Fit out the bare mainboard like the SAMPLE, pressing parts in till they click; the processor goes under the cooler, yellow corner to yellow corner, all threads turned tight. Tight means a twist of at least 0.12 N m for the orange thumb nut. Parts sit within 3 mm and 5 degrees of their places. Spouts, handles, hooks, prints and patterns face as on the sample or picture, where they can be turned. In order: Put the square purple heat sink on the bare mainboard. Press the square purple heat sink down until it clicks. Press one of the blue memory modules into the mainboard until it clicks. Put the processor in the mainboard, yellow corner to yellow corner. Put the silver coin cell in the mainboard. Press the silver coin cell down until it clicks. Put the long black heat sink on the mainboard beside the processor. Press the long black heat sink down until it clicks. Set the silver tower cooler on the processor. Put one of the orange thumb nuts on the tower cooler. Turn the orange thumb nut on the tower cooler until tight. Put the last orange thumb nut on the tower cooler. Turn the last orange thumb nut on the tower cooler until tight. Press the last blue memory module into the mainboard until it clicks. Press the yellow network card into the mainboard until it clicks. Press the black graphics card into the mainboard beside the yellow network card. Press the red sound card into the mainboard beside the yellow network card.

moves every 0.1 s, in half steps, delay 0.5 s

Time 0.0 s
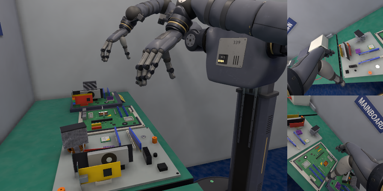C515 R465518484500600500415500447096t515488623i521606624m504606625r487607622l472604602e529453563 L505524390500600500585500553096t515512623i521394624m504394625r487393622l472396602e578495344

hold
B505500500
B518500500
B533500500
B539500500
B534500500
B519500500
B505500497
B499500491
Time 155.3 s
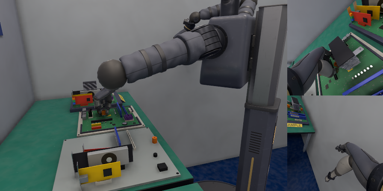C515 R557518600500600500420500561096t515488623i521606624m504606625r487607622l472604602e654453570 L445581477500600500599500517009t512469624i519435626m506455570r490459563l478459556e472522400

L500500498t498481493i504520492
Lt499480493i504521492
hold
Lt502479493i503521492
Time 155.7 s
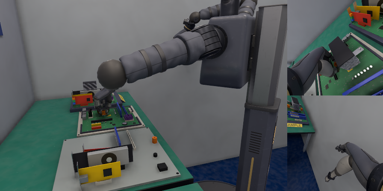C515 R557518600500600500420500561096t515488623i521606624m504606625r487607622l472604602e654453570 L445581477500600500599500517004t516466624i515439626m506455570r490459563l478459556e472522401

Lt503478494
hold
Lt505479495i497521492
Lt497498500i502503500
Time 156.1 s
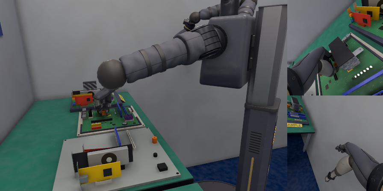C515 R557518601500600500420500561096t515488623i521606624m504606625r487607622l472604602e654453570 L445581477500600500599500517003t512465624i517440626m506455570r490459563l478459556e472522401

Lt495500500i505502500
Lt494501499i507501499
Lt498503500i502499499
Lt504506500i496495499
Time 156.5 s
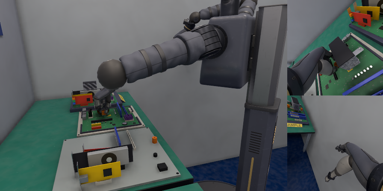C515 R558518601500600500420500561096t515488623i521606624m504606625r487607622l472604602e654453570 L445581477500600500599500517000t508462624i523441626m506455570r490459563l478459556e472522401

Lt510507500i490494500
L500500502t513505500i488495500
L500500502t509501500i492500500
Lt505492498i498509498
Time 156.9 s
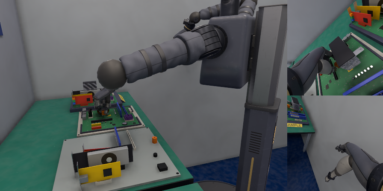C515 R557518600500600500420500561096t515488623i521606624m504606625r487607622l472604602e654453570 L445581477500600500599500517000t502463624i528441626m506455570r490459563l478459556e472522400

Lt502482495i502518495
Lt501480494i503521494
Lt497482494i503520494
L500498498t497481494i503520493
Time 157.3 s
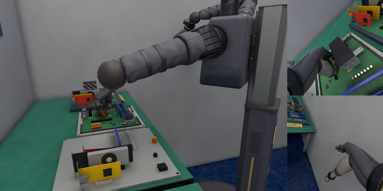C515 R557518600500600500420500561096t515488623i521606624m504606625r487607622l472604602e654453570 L445581477500600500599500517010t514470624i517435626m506455570r490459563l478459556e472522400

L500500498
Lt500480493i503521492
Lt501479493
Lt502478494
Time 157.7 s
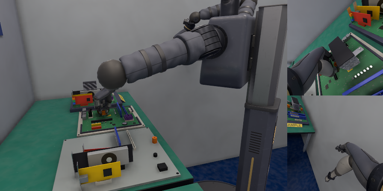C515 R557518600500600500420500561096t515488623i521606624m504606625r487607622l472604602e654453570 L445581477500600500599500517004t516466624i516439626m506455570r490459563l478459556e472522401

Li500521492
Lt505478494
Lt506479494
Lt496499500i504502500
